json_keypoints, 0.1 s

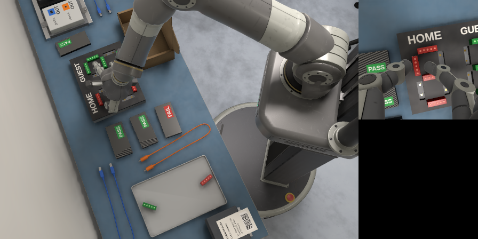R 654 93 104, 38 12 -92, 42 -91 5, 20, tips 0 -23 176, 30 125 157, 0 21 178, -30 124 157. Camera 285 505 1365, 8 -30 -95, -97 -25 0
{"arm": {"points": [608.7, 78.3, 214.4, 645.4, 111.1, 103.1, 662.2, 74.5, 105.2], "thumb": [0.0, -22.9, 176.0], "index": [30.3, 124.8, 156.9], "middle": [0.0, 20.6, 178.4], "ring": [-30.3, 124.5, 157.1]}}

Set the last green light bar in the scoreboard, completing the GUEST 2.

{"arm": {"points": [575.6, 123.6, 213.3, 614.4, 153.8, 102.0, 628.7, 116.0, 104.0], "thumb": [0.0, -22.2, 175.9], "index": [30.3, 124.8, 157.1], "middle": [0.0, 20.1, 178.3], "ring": [-30.3, 125.0, 157.2]}}
